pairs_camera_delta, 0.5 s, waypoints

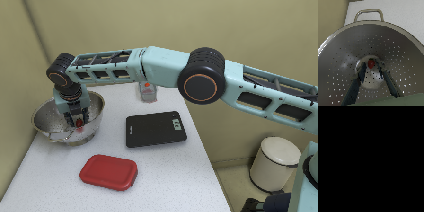R -307 55 728, -22 53 82, 89 -24 40, 36. Camera 1431, -4 -80 -60

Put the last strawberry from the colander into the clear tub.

position x=-1 y=+1 z=+2 rotation rx=+0.1 ry=-0.1 rz=+0.2 grip=-11
